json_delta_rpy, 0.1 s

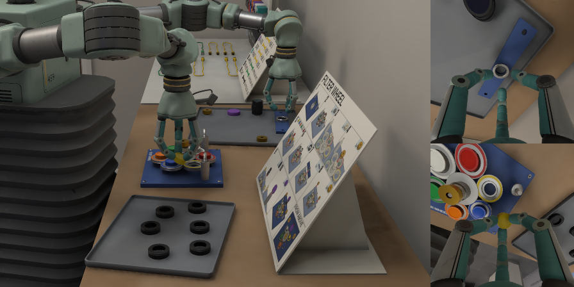R 423 -86 78, 0 0 -100, 19 -98 0, 20, tips 0 -17 145, 20 11 146, -12 7 145. L 621 423 58, 0 0 -100, 40 92 0, 37, tips 0 27 147, 23 -13 146, -22 -13 146. Base. Camera 753 -1381 573, -17 93 -33, 98 19 1

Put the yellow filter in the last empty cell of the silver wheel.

{"right": {"position": {"x": 7.7, "y": 11.5, "z": -0.2}, "grip": 0.03}, "left": {"position": {"x": 0.0, "y": 0.4, "z": -0.2}}}
